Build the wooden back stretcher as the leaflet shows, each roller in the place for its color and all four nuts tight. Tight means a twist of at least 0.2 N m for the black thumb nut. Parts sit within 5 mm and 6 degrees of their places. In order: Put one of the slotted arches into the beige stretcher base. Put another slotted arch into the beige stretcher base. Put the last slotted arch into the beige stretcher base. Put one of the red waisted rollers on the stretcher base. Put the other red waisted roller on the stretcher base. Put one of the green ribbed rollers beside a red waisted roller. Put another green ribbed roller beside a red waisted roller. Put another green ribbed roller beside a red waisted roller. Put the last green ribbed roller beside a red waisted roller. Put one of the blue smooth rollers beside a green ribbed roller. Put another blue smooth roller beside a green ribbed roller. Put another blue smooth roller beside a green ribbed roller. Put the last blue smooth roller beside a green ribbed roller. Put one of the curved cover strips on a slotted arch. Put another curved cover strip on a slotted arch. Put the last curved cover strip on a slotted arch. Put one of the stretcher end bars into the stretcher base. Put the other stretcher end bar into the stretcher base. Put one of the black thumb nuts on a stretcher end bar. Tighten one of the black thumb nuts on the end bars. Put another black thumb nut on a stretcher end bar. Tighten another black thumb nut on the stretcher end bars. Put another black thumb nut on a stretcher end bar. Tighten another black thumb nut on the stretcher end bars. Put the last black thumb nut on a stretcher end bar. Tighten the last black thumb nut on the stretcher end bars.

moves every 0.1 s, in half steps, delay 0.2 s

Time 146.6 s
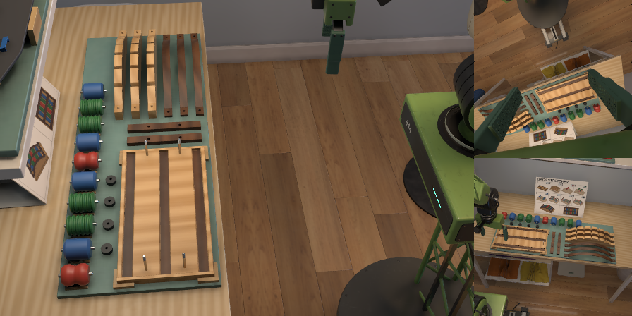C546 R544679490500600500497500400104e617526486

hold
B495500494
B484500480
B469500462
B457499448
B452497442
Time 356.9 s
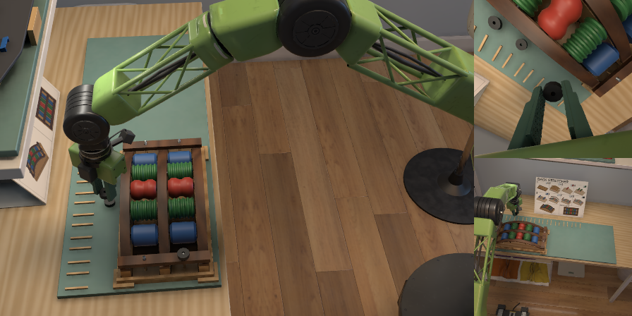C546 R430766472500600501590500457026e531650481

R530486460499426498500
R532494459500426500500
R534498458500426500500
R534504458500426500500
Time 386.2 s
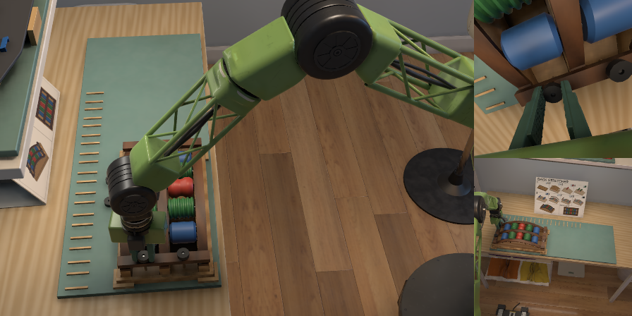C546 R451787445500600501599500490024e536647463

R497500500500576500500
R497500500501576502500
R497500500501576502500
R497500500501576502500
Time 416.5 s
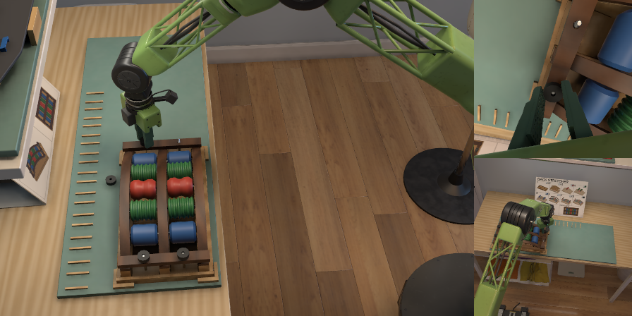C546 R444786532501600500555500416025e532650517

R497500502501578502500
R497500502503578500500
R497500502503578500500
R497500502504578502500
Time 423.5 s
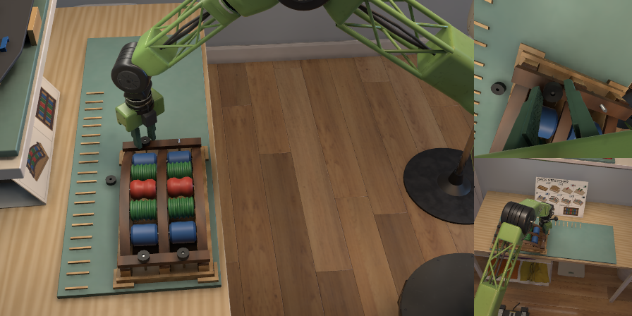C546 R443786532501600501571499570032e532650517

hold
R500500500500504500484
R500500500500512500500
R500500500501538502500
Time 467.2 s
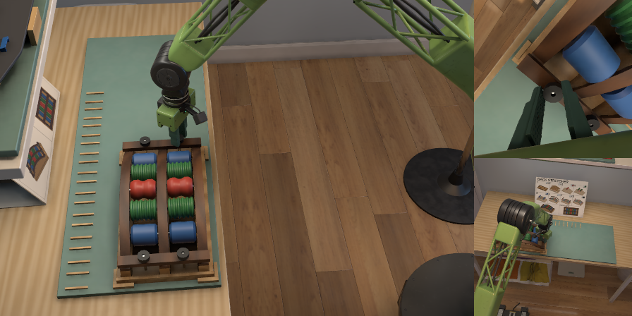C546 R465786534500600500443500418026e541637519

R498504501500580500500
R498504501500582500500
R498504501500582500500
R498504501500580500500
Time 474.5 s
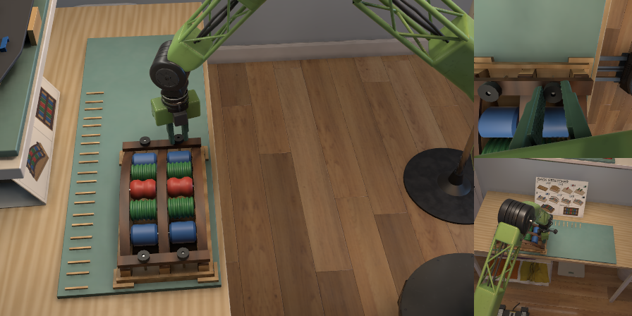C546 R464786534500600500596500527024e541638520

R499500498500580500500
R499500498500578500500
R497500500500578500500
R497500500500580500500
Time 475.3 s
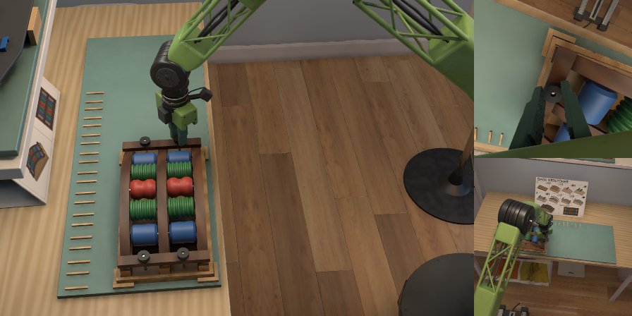C546 R465786534500600499551499414024e541637520

R497500500502580499500
R496500501502580499500
R496500501500580500500
R496500501501578502500
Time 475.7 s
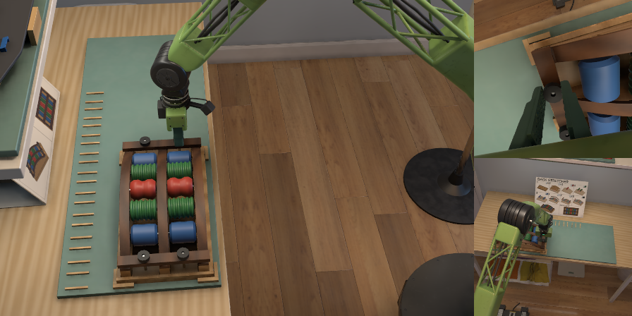C546 R465786534501600500499500400024e541638520

R496500501501578502500
R497500502501580502500
R497500502500580500500
R497500502502580499500
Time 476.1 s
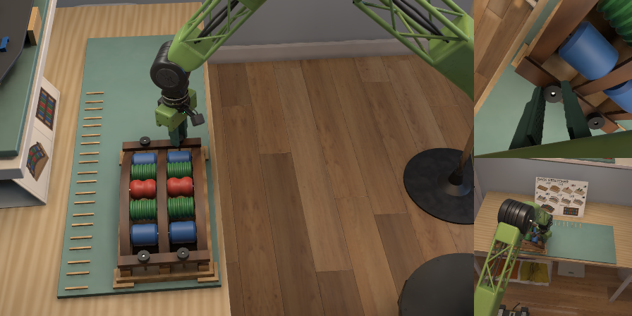C546 R465786534500600499436500423024e541638520

R497500502502580499500
R497500502501580502500
R497500502502580499500
R498500504502580499500
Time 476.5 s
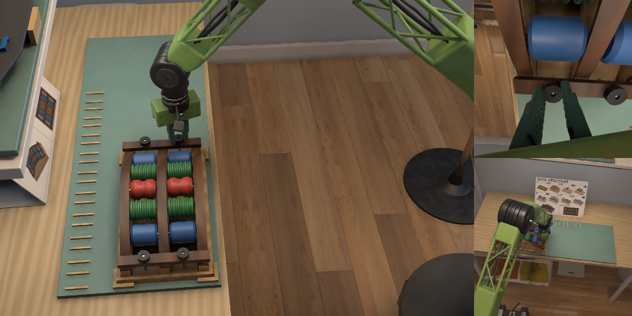C546 R465786533500600499405500468024e541638520

R498500504501578502500
R500500503501578502500
R500500503502580499500
R500500503502580499500
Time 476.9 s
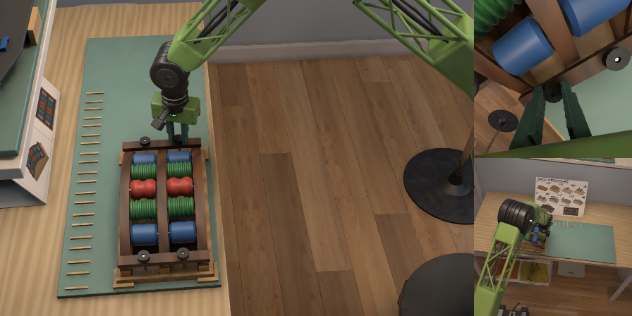C546 R464786533500600499404500528024e541638520

R500500503502580499500
R500500503500580500500
R500500503500580500500
R501500502502580499500
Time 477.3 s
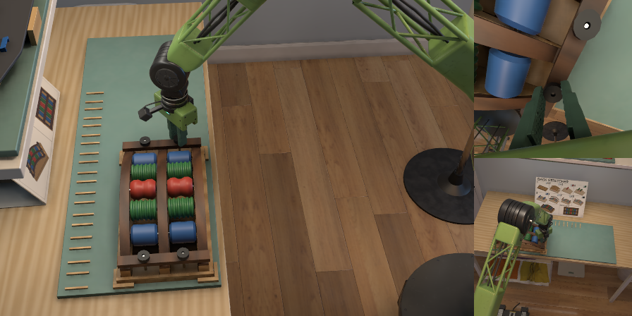C546 R464786534500600499438501579024e541638520

R501500502502574499500
R501500502500544500500
R501500502502514499500
hold
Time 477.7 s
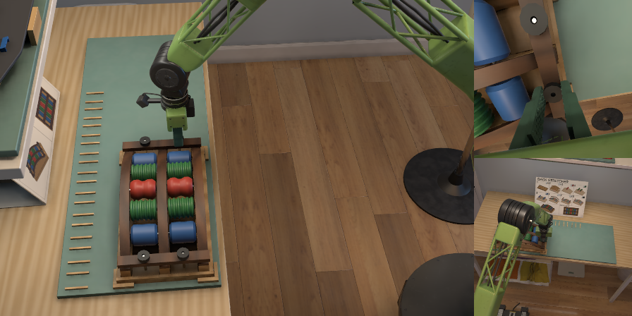C546 R464787534500600499494501600024e541638520

hold
R501500502500496500510
R500500500500486500509
R500500500502460499500
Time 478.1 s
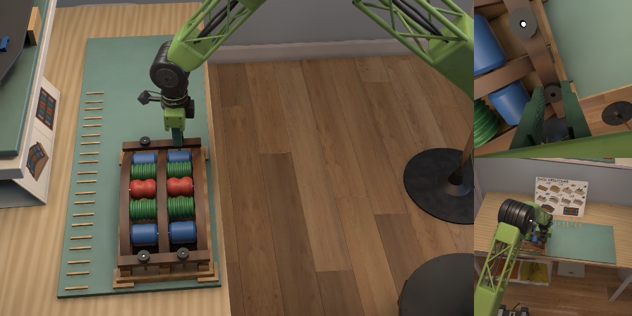C546 R464787534500600499500501600024e541638520

R500500500502434499500
R500500500500424500500
R500500500500422500500
R500500500500422500500
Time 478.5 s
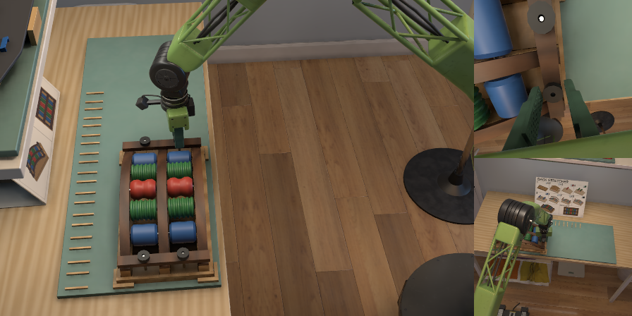C546 R464787534501600500471500596033e541638519

R500500500500422500500
R500500500500422500500
R500500500498422501500
R500500500498422501500
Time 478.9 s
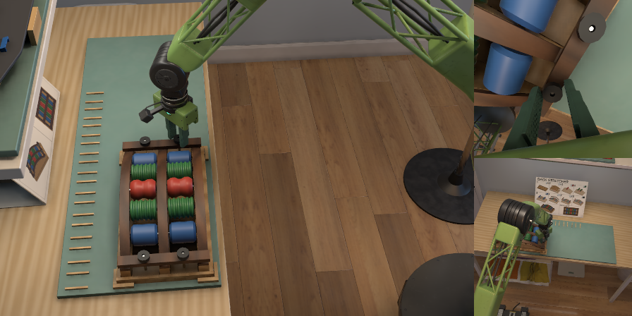C546 R464787534500600500417500556033e541638519

R500500500500422500500
R500500500500422500500
R500500500500422500500
R500500500500422500500
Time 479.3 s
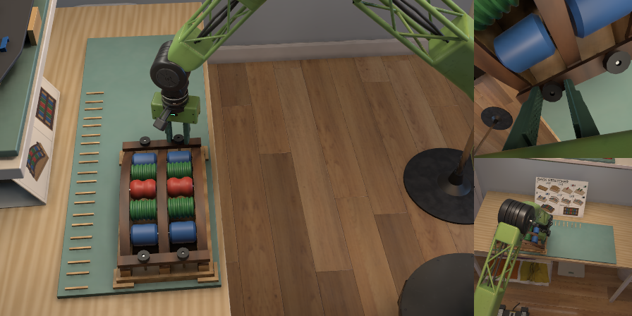C546 R464786534500600500400500507033e541638520

R500500500500422500500
R500500500500422500500
R500500500500422500500
R500500500500422500500
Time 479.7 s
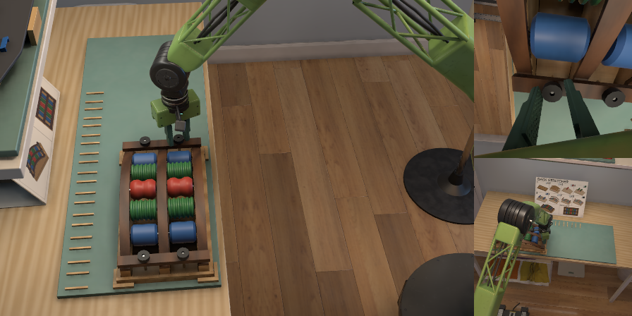C546 R464787534500600500414500449033e541638520

R500500500500422500500
R500500500500422500500
R500500500500422500500
R500500500500422500500
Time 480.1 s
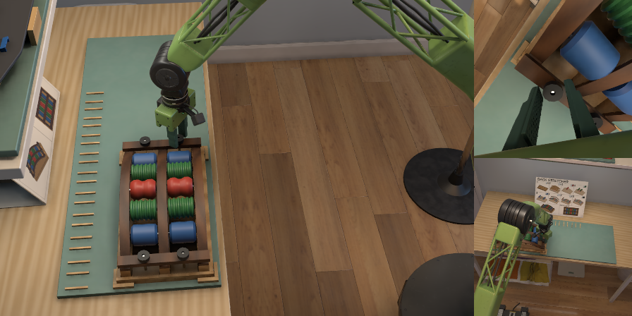C546 R464786534500600500459500409033e541638520

R500500500500422500500
R500500500500422500500
R500500500500422500500
R500500500500422500500
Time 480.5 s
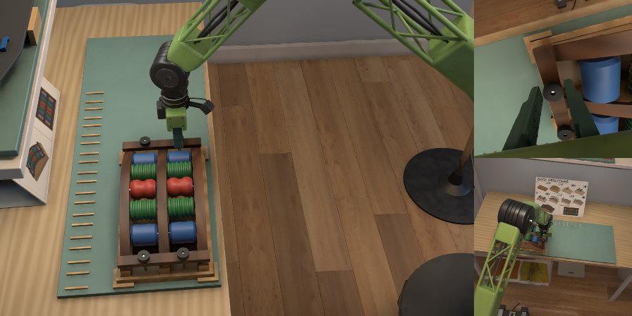C546 R464786534500600500526500403033e541638520

R500500500500422500500
R500500500500422500500
R500500500500422500500
R500500500500422500500
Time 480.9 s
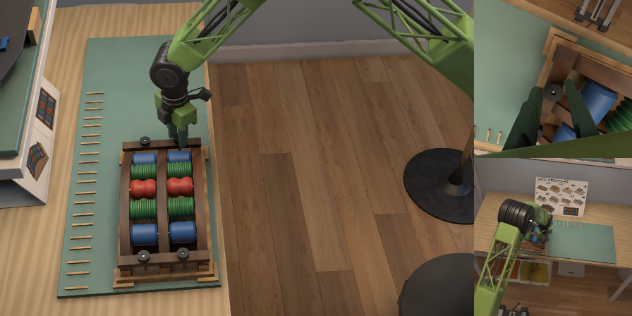C546 R464786534500600500571500430033e541638520

R500500500500422500500
R500500500500422500500
R500500500500422500500
R500500500500422500500
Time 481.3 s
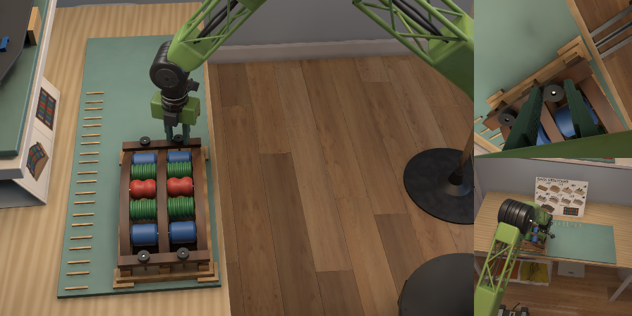C546 R464786534500600500600500490033e541638519

R500500500500422500500
R500500500500422500500
R500500500500428500500
R500500500500456500500
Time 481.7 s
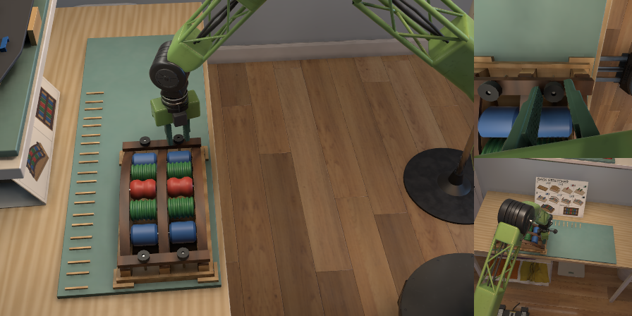C546 R464786534500600500587500549033e541638519

R500500500500484500500
hold
hold
R500500500500504500483
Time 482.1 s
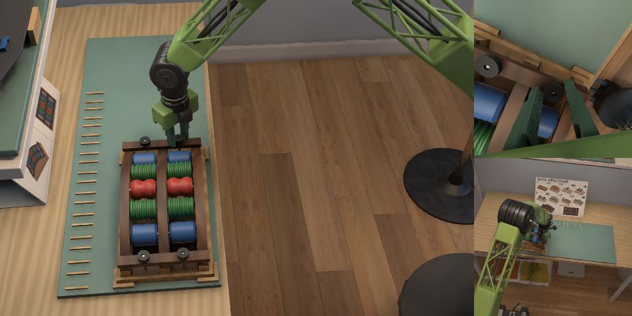C546 R464786534500600500570500571033e541638519

R500500500500512500500
R500500500500540500500
R500500500500566500500
R500500500500576500500
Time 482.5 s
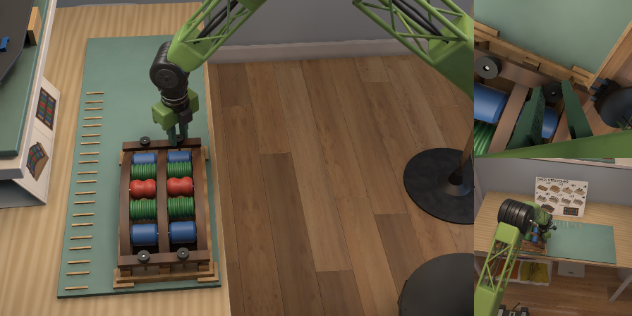C546 R464787534501600500576500565025e541638519

R500500500500578500500
R499500498500580500500
R499500498501580502500
R497500500501578502500
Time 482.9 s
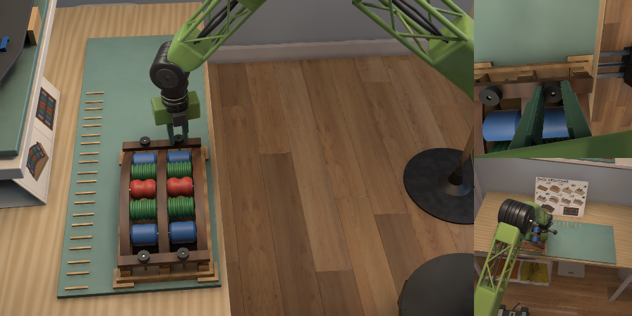C546 R465787534501600500599499512024e541638520

R497500500500578500500
R497500500500578500500
R497500500501578502500
R497500500501578502500
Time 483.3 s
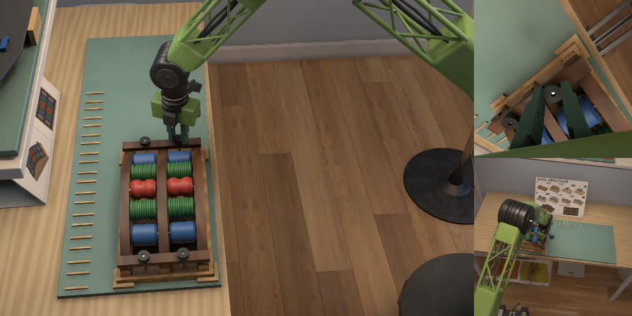C546 R465787534501600500588499453024e541638520

R497500500501578502500
R497500500501578502500
R497500500501580502500
R497500500501580502500
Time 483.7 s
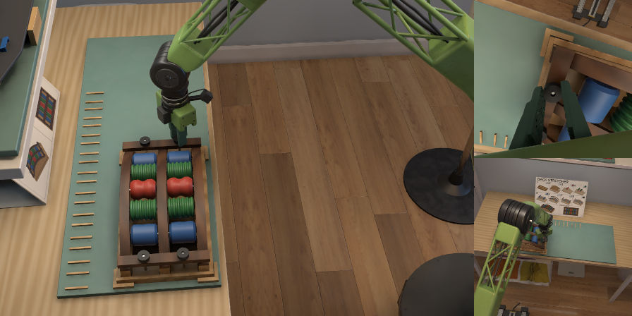C546 R465787534501600500552499415024e541638520

R497500500500578500500
R497500500500578500500
R497500500500578500500
R498500501500578500500
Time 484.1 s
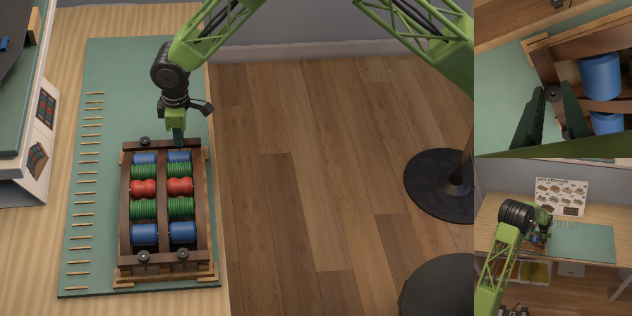C546 R465787534500600499494499400024e541638520

R498500501502578499500
R498500501502578499500
R498500501500578500500
R498500501500578500500
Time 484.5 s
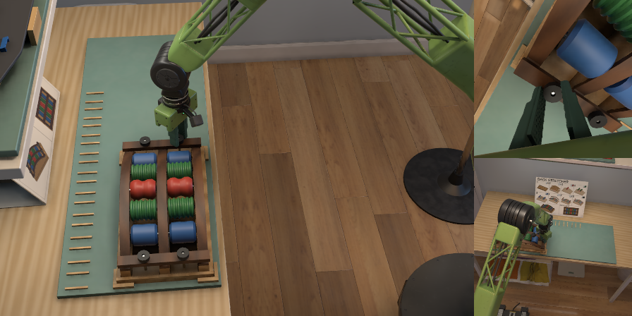C546 R465787534500600499432500426024e541638520

R498500501502578499500
R498500501502578499500
R498500501502580499500
R498500501500580500500
